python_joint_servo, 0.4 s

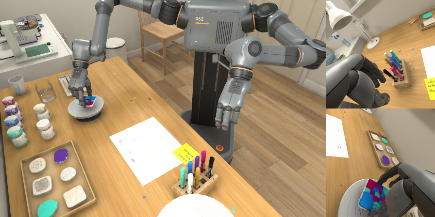R joints 89 113 -112 113 86 -28 19, 521 -498 90, 1 1 -100, 100 4 1, 39, tips 17 9 124, 27 84 125, 6 45 63, -14 43 56. L joints 67 49 -52 101 52 -78 51, 668 84 205, 4 0 -100, -98 19 -4, 23, tips 17 -27 123, 25 -66 125, 6 -66 124, -13 -40 66. Torso joints 528. Camera 1234 49 708, -74 -21 -64, -24 97 -3
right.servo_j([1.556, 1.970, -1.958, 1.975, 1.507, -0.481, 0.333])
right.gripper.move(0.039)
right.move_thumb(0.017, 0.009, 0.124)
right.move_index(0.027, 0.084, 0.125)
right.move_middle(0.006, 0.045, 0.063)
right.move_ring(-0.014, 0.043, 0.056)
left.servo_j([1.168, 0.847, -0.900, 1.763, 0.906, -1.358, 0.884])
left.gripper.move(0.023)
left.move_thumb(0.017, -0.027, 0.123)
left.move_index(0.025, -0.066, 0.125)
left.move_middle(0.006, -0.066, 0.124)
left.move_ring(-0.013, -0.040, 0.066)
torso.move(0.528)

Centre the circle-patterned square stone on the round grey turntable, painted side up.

right.servo_j([1.525, 1.951, -1.972, 1.932, 1.488, -0.445, 0.364])
right.gripper.move(0.024)
right.move_thumb(0.019, 0.022, 0.123)
right.move_index(0.026, 0.073, 0.124)
right.move_ring(-0.013, 0.043, 0.056)
left.servo_j([1.167, 0.849, -0.900, 1.765, 0.906, -1.359, 0.884])
left.move_thumb(0.017, -0.026, 0.123)
left.move_index(0.025, -0.067, 0.125)
left.move_ring(-0.013, -0.041, 0.066)
